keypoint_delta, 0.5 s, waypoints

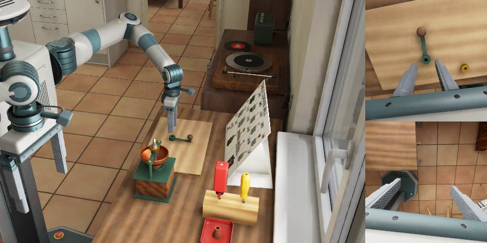R -307 619 695, 0 100 0, -36 0 -93, 128. L -37 1001 1520, -1 100 0, -20 0 -98, 46. Base. Camera 1080, 0 54 84, 100 -1 0

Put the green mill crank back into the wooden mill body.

R500500500500500499499500500 L509556498483499504483498504 B500500500
